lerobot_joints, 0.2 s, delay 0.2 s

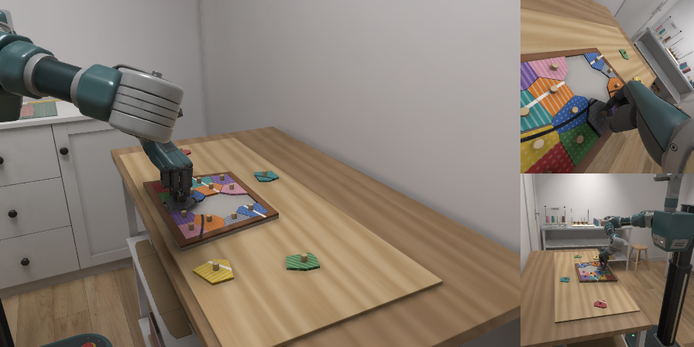R joints 75 48 -103 131 48 -113 149, 389 -187 48, 0 -2 -100, 43 -90 2, 1, tips 15 35 125, 16 58 126, 6 44 69, -10 41 62, -21 40 55. Torso joints 679. Base. Camera 169 -1063 460, 41 83 -38, 90 -44 -1
{"j1.pos": 74.9, "j2.pos": 47.9, "j3.pos": -103.1, "j4.pos": 131.1, "j5.pos": 47.7, "j6.pos": -112.5, "j7.pos": 148.9, "grip.pos": 1, "thumb_x.pos": 15.5, "thumb_y.pos": 35.0, "thumb_z.pos": 125.0, "index_x.pos": 15.7, "index_y.pos": 58.0, "index_z.pos": 125.7, "middle_x.pos": 6.1, "middle_y.pos": 43.9, "middle_z.pos": 69.3, "ring_x.pos": -10.0, "ring_y.pos": 41.0, "ring_z.pos": 61.6, "little_x.pos": -21.1, "little_y.pos": 40.2, "little_z.pos": 55.5, "t1.pos": 678.8, "forward.pos": 0.0, "left.pos": 0.0, "turn_left.pos": 0.0}

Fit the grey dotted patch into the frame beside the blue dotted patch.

{"j1.pos": 74.0, "j2.pos": 47.2, "j3.pos": -103.7, "j4.pos": 130.6, "j5.pos": 46.4, "j6.pos": -112.6, "j7.pos": 149.9, "grip.pos": 0, "thumb_x.pos": 15.8, "thumb_y.pos": 40.4, "thumb_z.pos": 123.6, "index_x.pos": 16.8, "index_y.pos": 53.5, "index_z.pos": 125.0, "middle_x.pos": 6.1, "middle_y.pos": 43.8, "middle_z.pos": 69.9, "ring_x.pos": -10.1, "ring_y.pos": 41.1, "ring_z.pos": 62.0, "little_x.pos": -21.0, "little_y.pos": 39.8, "little_z.pos": 55.8, "t1.pos": 678.8, "forward.pos": 0.0, "left.pos": 0.0, "turn_left.pos": 0.0}
